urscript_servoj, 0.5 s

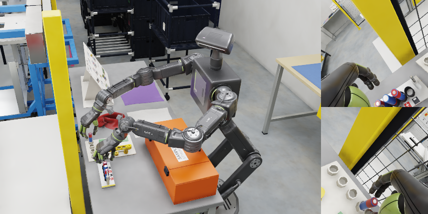R joints 79 2 -77 39 62 -53 19, 701 -6 68, 1 0 -100, 94 34 1, 31, tips 15 26 124, 24 71 126, 6 71 125, -10 40 65, -21 39 59. L joints 82 42 -78 75 62 -64 36, 651 265 119, -1 0 -100, -100 0 1, 38, tips 15 -20 124, 24 -73 125, 7 -74 125, -10 -40 66, -21 -39 60. Torso joints 420. Base. Camera 758 1541 1257, -23 -80 -55, -97 25 3
servoj([1.3844, 0.0393, -1.3478, 0.6795, 1.0777, -0.9314, 0.3390]) # right
rq_move(173) # right
set_thumb([0.015, 0.026, 0.124]) # right
set_index([0.024, 0.071, 0.126]) # right
set_middle([0.006, 0.071, 0.125]) # right
set_ring([-0.010, 0.040, 0.065]) # right
set_little([-0.021, 0.039, 0.059]) # right
servoj([1.4289, 0.7362, -1.3666, 1.3153, 1.0736, -1.1122, 0.6338]) # left
rq_move(153) # left
set_thumb([0.015, -0.020, 0.124]) # left
set_index([0.024, -0.073, 0.125]) # left
set_middle([0.007, -0.074, 0.125]) # left
set_ring([-0.010, -0.040, 0.066]) # left
set_little([-0.021, -0.039, 0.060]) # left
set_torso([0.420])
set_base([0.000, 0.000, 0.0000])

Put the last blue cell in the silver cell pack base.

servoj([1.3780, 0.0348, -1.3476, 0.6708, 1.0745, -0.9238, 0.3371]) # right
rq_move(201) # right
set_thumb([0.015, 0.032, 0.124]) # right
set_index([0.024, 0.066, 0.125]) # right
set_middle([0.006, 0.067, 0.124]) # right
set_ring([-0.010, 0.040, 0.062]) # right
set_little([-0.021, 0.039, 0.056]) # right
servoj([1.4418, 0.7343, -1.3577, 1.3140, 1.0840, -1.1301, 0.6273]) # left
rq_move(149) # left
set_thumb([0.015, -0.019, 0.124]) # left
set_index([0.024, -0.074, 0.125]) # left
set_middle([0.007, -0.075, 0.125]) # left
set_base([0.000, 0.000, 0.0001])
